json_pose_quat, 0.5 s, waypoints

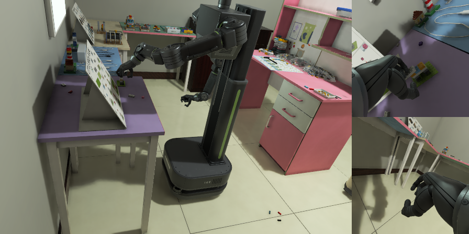R 48 -319 500, 46 -11 -88, 43 -84 32, 16, tips 13 19 90, 14 59 92, 5 37 62, -8 34 55, -18 32 50. L 527 -97 805, 3 -1 -100, -100 3 -3, 16, tips 14 -20 91, 15 -60 87, 6 -37 62, -8 -34 55, -18 -33 50. Base. Camera 674 1212 1361, -31 -80 -51, -95 28 13
{"right": {"position": [0.048, -0.319, 0.500], "rotation": [0.115, 0.936, 0.255, 0.214], "gripper": 0.016, "thumb": [0.013, 0.019, 0.090], "index": [0.014, 0.059, 0.092], "middle": [0.005, 0.037, 0.062], "ring": [-0.008, 0.034, 0.055], "little": [-0.018, 0.032, 0.050]}, "left": {"position": [0.527, -0.097, 0.805], "rotation": [0.005, -0.697, 0.717, -0.013], "gripper": 0.016, "thumb": [0.014, -0.020, 0.091], "index": [0.015, -0.060, 0.087], "middle": [0.006, -0.037, 0.062], "ring": [-0.008, -0.034, 0.055], "little": [-0.018, -0.033, 0.050]}, "base": [0.000, 0.000, 0.000]}

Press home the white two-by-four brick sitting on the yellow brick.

{"right": {"position": [0.049, -0.319, 0.500], "rotation": [0.114, 0.936, 0.255, 0.213], "gripper": 0.017, "thumb": [0.013, 0.018, 0.091], "index": [0.014, 0.060, 0.092], "middle": [0.005, 0.037, 0.061], "little": [-0.017, 0.032, 0.049]}, "left": {"position": [0.522, -0.097, 0.809], "rotation": [-0.001, -0.697, 0.717, -0.001], "thumb": [0.014, -0.019, 0.091], "index": [0.013, -0.059, 0.096], "middle": [0.006, -0.036, 0.061], "ring": [-0.008, -0.034, 0.056]}}
